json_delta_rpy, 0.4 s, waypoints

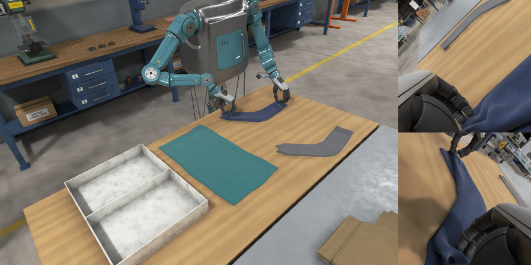R 283 -180 830, 0 0 -100, 80 60 0, 21, tips 15 29 124, 21 65 125, 4 65 125. L 416 108 833, 0 1 -100, -100 -6 0, 25, tips 15 -27 125, 21 -66 126, 4 -67 125. Base. Camera 1220 -1058 1594, -67 48 -57, 63 77 -8

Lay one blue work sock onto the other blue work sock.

{"right": {"position": {"x": 9.1, "y": 5.0, "z": -5.7}, "rotation": {"roll": 0.4, "pitch": 0.3, "yaw": 0.0}, "grip": 0.66, "thumb": {"thumb_x": -0.1, "thumb_y": -22.3, "thumb_z": 0.1}, "index": {"index_x": 0.0, "index_y": 22.7, "index_z": 0.0}, "middle": {"middle_x": -0.1, "middle_y": 22.8, "middle_z": 0.1}}, "left": {"position": {"x": 6.8, "y": 41.7, "z": 54.5}, "rotation": {"roll": -0.1, "pitch": -0.1, "yaw": -0.3}, "grip": 0.35, "thumb": {"thumb_x": 0.0, "thumb_y": 4.5, "thumb_z": -0.1}, "index": {"index_x": 0.0, "index_y": -5.8, "index_z": -0.4}, "middle": {"middle_x": 0.0, "middle_y": -6.0, "middle_z": 0.0}}, "base": {"forward": -0.1, "left": -0.2, "turn_left": 0.0}}
